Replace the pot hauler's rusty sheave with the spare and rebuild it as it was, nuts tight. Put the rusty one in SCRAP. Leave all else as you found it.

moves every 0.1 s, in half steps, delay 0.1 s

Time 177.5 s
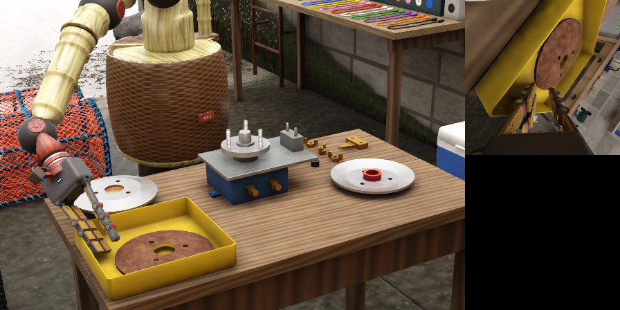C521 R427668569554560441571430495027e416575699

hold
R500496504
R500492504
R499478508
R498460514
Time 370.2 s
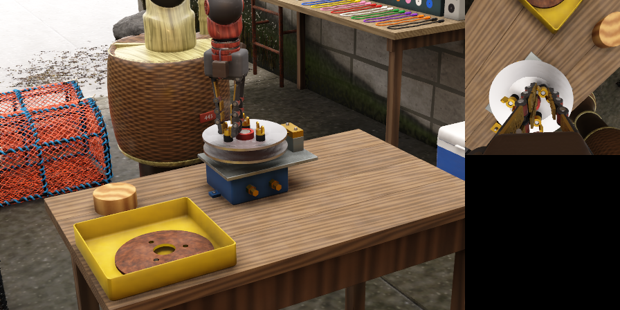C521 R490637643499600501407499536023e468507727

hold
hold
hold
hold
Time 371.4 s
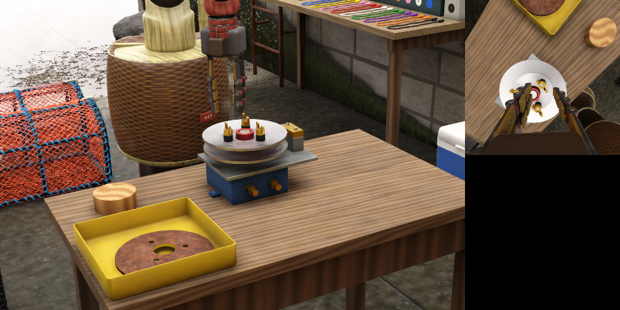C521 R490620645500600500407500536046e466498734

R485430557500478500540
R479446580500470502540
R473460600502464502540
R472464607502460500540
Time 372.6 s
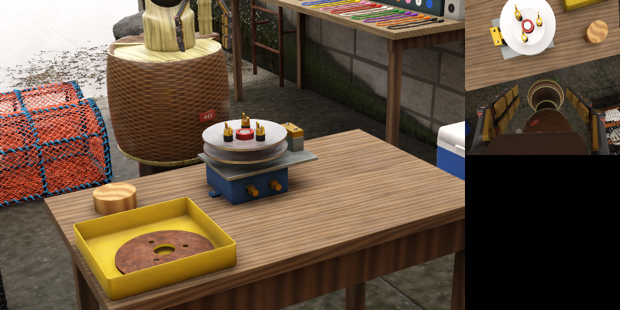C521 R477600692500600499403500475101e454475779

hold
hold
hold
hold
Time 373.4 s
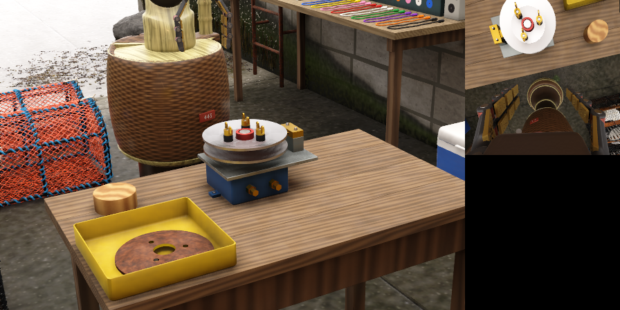C521 R477600692500600500403500475101e454475779

hold
hold
hold
hold
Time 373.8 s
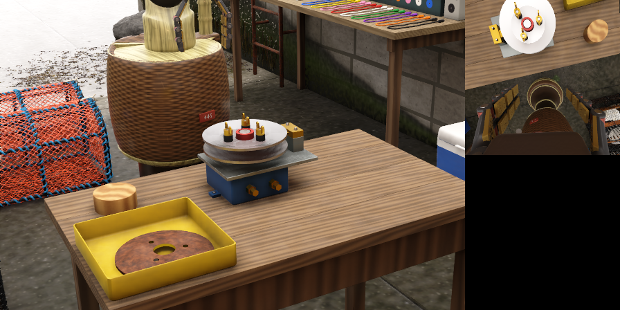C521 R477600692500600500403500475101e454475779

hold
hold
hold
hold
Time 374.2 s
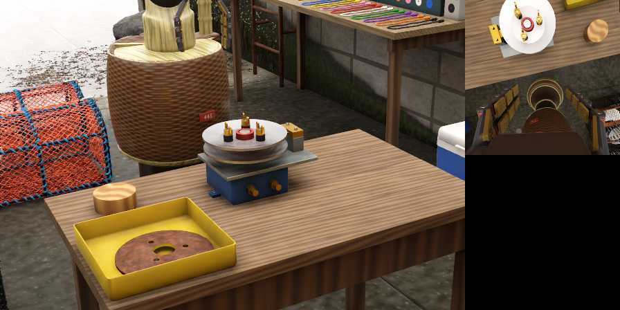C521 R477600692500600500403500475101e454475779

done
